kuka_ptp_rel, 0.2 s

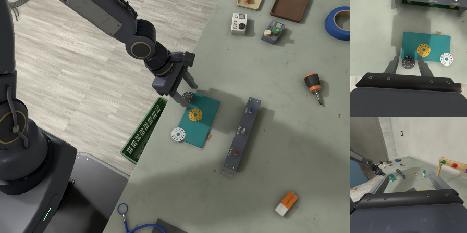R joints -9 -3 -5 135 93 46 43, 383 -38 337, 48 86 -15, 88 -48 3, 110. L joints -84 -30 -133 114 -32 12 147, 345 512 26, 49 2 -87, 6 -100 1, 54. Torso joints 495. Camera 516 232 677, -25 29 -93, 88 46 -9

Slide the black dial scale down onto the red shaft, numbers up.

L: PTP_REL {A1 -0.69, A2 -0.24, A3 -0.83, A4 0.04, A5 -0.22, A6 -0.52, A7 0.19}
